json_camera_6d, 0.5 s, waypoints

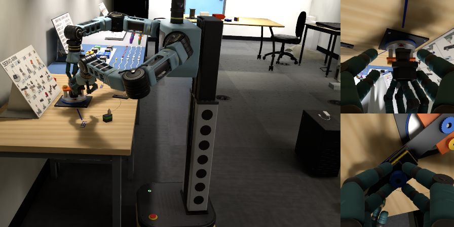R -469 -177 1734, -6 93 37, 28 -34 90, 12, tips 19 -14 131, 19 15 131, -19 14 131, -19 -14 131. L -414 -124 1665, -32 40 86, -92 10 -38, 54, tips 19 35 131, 19 -35 131, -19 -35 131, -19 36 131. Base. Camera 674, 6 -93 -37
{"right": {"position": [-0.469, -0.177, 1.734], "rotation": [-0.958, -0.155, 0.243, 0.282, -0.344, 0.895], "gripper": 0.012, "thumb": [0.019, -0.014, 0.131], "index": [0.019, 0.015, 0.131], "middle": [-0.019, 0.014, 0.131], "ring": [-0.019, -0.014, 0.131]}, "left": {"position": [-0.414, -0.124, 1.665], "rotation": [0.238, 0.911, -0.336, -0.918, 0.098, -0.384], "gripper": 0.054, "thumb": [0.019, 0.035, 0.131], "index": [0.019, -0.035, 0.131], "middle": [-0.019, -0.035, 0.131], "ring": [-0.019, 0.036, 0.131]}, "base": [0.000, 0.000, 0.000]}

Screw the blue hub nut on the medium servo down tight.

{"right": {"position": [-0.469, -0.177, 1.735], "rotation": [-0.536, 0.284, -0.795, -0.842, -0.248, 0.480], "gripper": 0.012, "thumb": [0.019, -0.014, 0.131], "index": [0.019, 0.014, 0.131], "middle": [-0.019, 0.014, 0.131], "ring": [-0.019, -0.014, 0.131]}, "left": {"position": [-0.414, -0.123, 1.666], "rotation": [0.237, 0.914, -0.329, -0.920, 0.101, -0.379], "gripper": 0.054, "thumb": [0.019, 0.035, 0.131], "index": [0.019, -0.035, 0.131], "middle": [-0.019, -0.035, 0.131], "ring": [-0.019, 0.033, 0.130]}, "base": [0.000, 0.000, 0.000]}
